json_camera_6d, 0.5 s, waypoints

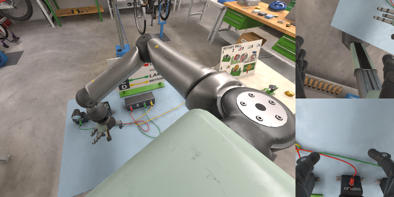R -207 186 655, 0 58 81, -89 37 -27, 82, tips 0 -53 145, 23 102 129, 0 47 146, -23 102 129. L -400 121 213, 0 59 81, 78 -50 37, 126, tips 0 76 145, 23 -74 147, 0 -74 147, -23 -74 147. Base. Head -38 54. Camera 762, 0 -59 -81
{"right": {"position": [-0.207, 0.186, 0.655], "rotation": [0.460, 0.721, -0.518, -0.888, 0.374, -0.268], "gripper": 0.082, "thumb": [0.000, -0.053, 0.145], "index": [0.023, 0.102, 0.129], "middle": [0.000, 0.047, 0.146], "ring": [-0.023, 0.102, 0.129]}, "left": {"position": [-0.400, 0.121, 0.213], "rotation": [-0.623, -0.632, 0.461, 0.782, -0.503, 0.367], "gripper": 0.126, "thumb": [0.000, 0.076, 0.145], "index": [0.023, -0.074, 0.147], "middle": [0.000, -0.074, 0.147], "ring": [-0.023, -0.074, 0.147]}, "base": [0.000, 0.000, 0.000], "head": [-0.671, 0.941]}

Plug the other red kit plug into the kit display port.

{"right": {"position": [-0.187, 0.207, 0.640], "rotation": [0.461, 0.720, -0.519, -0.887, 0.376, -0.266], "gripper": 0.122, "thumb": [0.000, -0.072, 0.146], "index": [0.023, 0.102, 0.130], "middle": [0.000, 0.070, 0.147], "ring": [-0.023, 0.102, 0.129]}, "left": {"position": [-0.400, 0.121, 0.213], "rotation": [-0.623, -0.633, 0.460, 0.782, -0.503, 0.367], "gripper": 0.126, "thumb": [0.000, 0.076, 0.145], "index": [0.023, -0.074, 0.147], "middle": [0.000, -0.074, 0.147], "ring": [-0.023, -0.074, 0.147]}, "base": [0.000, 0.000, 0.000], "head": [-0.671, 0.941]}
